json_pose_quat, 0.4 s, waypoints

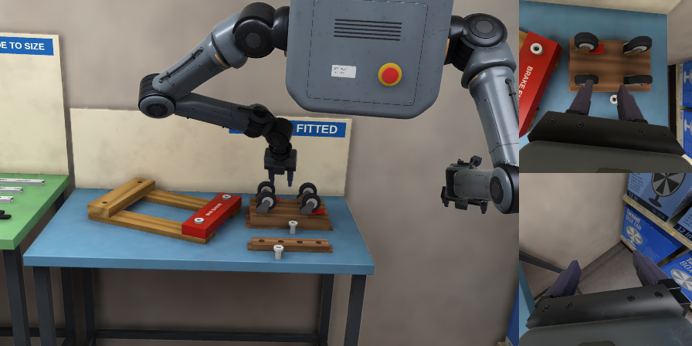R 315 -356 159, 70 -28 -65, -34 -94 4, 94. L 350 197 167, 49 -2 -87, 1 -100 3, 45. Base. Camera -1250 47 761, 93 13 -34, 15 -99 5
{"right": {"position": [0.315, -0.356, 0.159], "rotation": [0.091, 0.896, -0.148, 0.408], "gripper": 0.094}, "left": {"position": [0.350, 0.197, 0.167], "rotation": [0.010, 0.967, 0.010, 0.254], "gripper": 0.045}, "base": [0.000, 0.000, 0.000]}

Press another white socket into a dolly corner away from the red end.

{"right": {"position": [0.315, -0.357, 0.159]}, "left": {"position": [0.329, 0.148, 0.091], "rotation": [0.011, 0.945, -0.038, 0.325]}}
